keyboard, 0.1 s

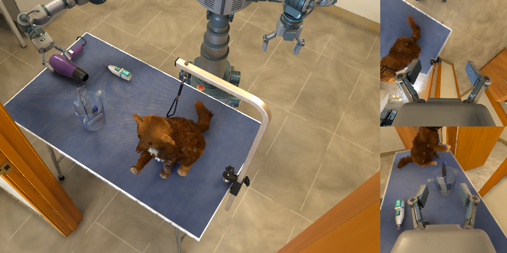R -472 1085 943, 65 37 -67, -72 1 -70, 70. L 348 854 833, 0 100 0, 100 0 -10, 96. Base. Camera 1334, 4 85 52, 100 -5 0

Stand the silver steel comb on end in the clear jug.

esc
